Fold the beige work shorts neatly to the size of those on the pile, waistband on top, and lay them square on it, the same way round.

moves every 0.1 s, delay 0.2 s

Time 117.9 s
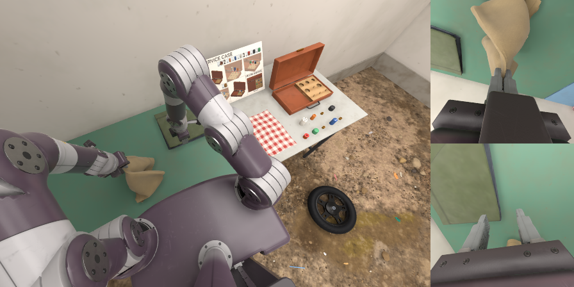C563 R460681349492599515547517413050e484559322 L406663303486595527419504442007e431546261

Re499500500 L492518480497500498500e491515498
L493519481496500498500e490516499
Re499501500 L493519482e494517497
Re499500500 L494519484e497519493
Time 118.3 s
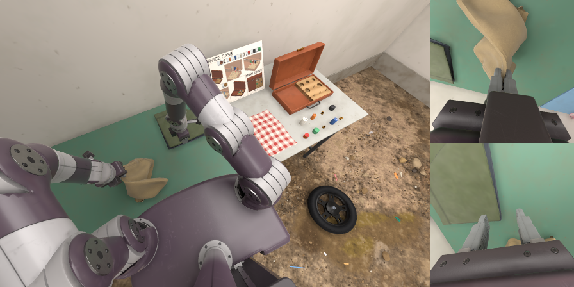C563 R460681349492598515547517413050e484559322 L402672294489597522419504441007e427553260

L495519484e496518495
L495519484
L495518484
L495517486e491515498
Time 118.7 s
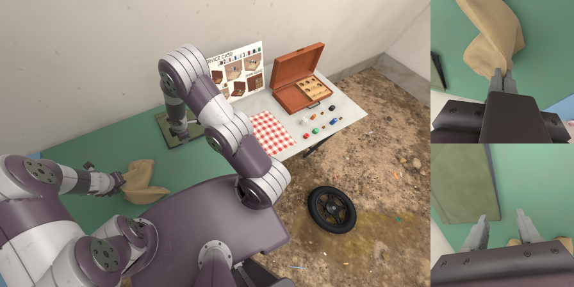C563 R460681349492598515547517413050e484559322 L399681287489597522419504441007e426561257

L496518486e486513503
L496518487499501500500e484513503
L495517488e485513502
L495516488498500500500e486513502
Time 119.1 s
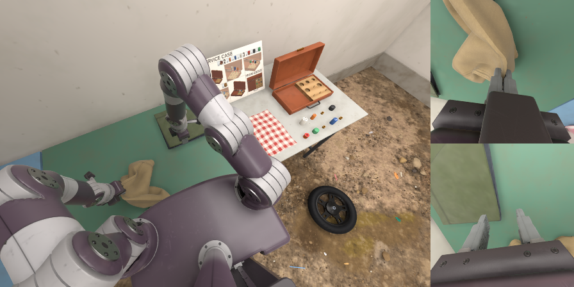C563 R460681349492598515547517413050e484559322 L397689282489597522419504441007e420567257

L496516489498500500500
L496515490498500500500
L496514491498500500500e488513502
L497514492498500500500
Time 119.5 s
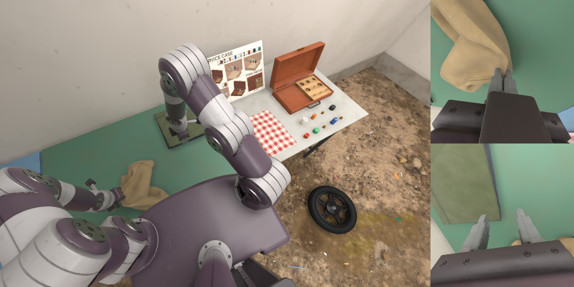C563 R460680349492598515547517413050e485558322 L394697277490598519419504441007e415573257

L496513492498500500500
L497512492498500499500
L498511493498500499500
L498509495
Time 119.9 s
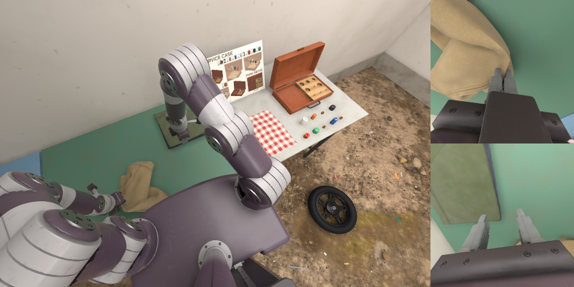C563 R460680349492598515547517413050e485558322 L393703274491598517419503441007e410578257

L499504497
L501501498
hold
hold
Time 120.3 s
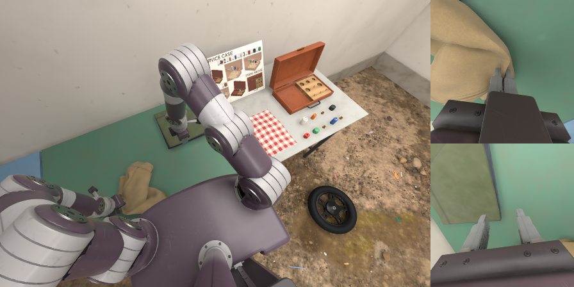C563 R460680349492598515547517413050e485558322 L392706272492598516419503441007e409581257

hold
hold
L500499500
L500498500
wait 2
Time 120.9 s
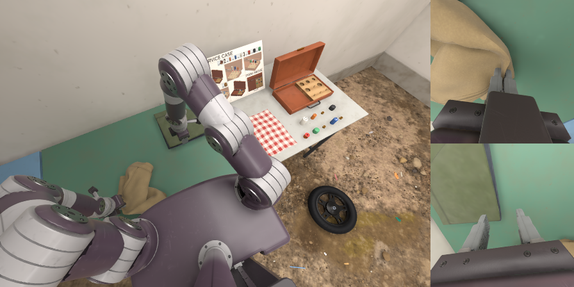C563 R460680349492598515547517413050e485558322 L392706273492598516419503441007e408581257

hold
hold
R495500497499501501503e494500501
R487500494499502501507
R482501493499502502500
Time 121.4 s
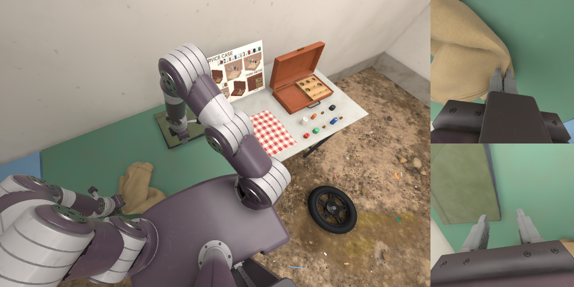C563 R459681349492599515546517413053e484559322 L392707273492598516419503441007e408582257

R480502491498502502504
R478501490498502503500
R476501490497503503504
R474501490497503503500
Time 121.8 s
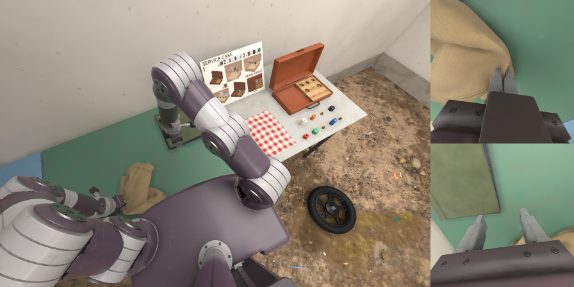C563 R449683345490599512542516411065e479562319 L392708273492598516419503441007e408583257

R473502490498503503503
R473502489498503503500
R474501489497503503504
R475501490497503503500
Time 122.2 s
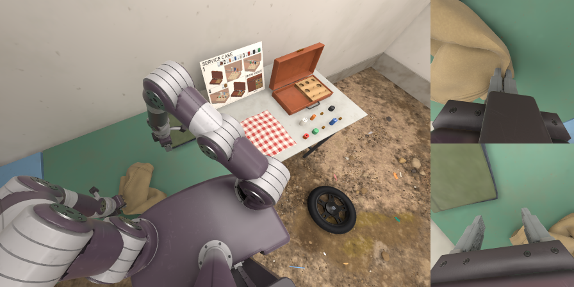C563 R438684341487599510538514408068e474566316 L392708273492598516419503441007e409583257

R475501491498503503504
R477501491498503503500
R479500492498503503504
R482501493499502502500
